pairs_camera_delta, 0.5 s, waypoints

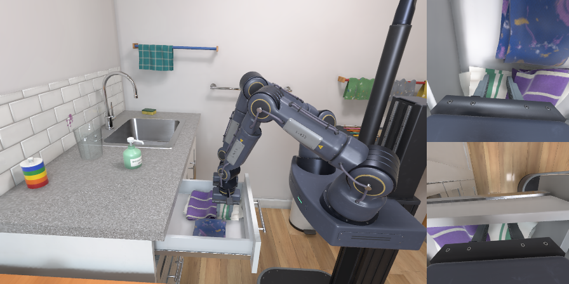R 48 262 1118, -6 95 30, 100 7 0, 41. L 46 304 1017, -6 88 46, -100 -7 0, 38. Base. Camera 1451, 3 -92 -39

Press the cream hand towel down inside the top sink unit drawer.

R: position x=-8 y=+0 z=+0 rotation rx=+0.0 ry=-0.1 rz=+0.4 grip=+11 | L: position x=-7 y=+1 z=+0 rotation rx=+0.0 ry=+0.0 rz=-0.1 grip=+10
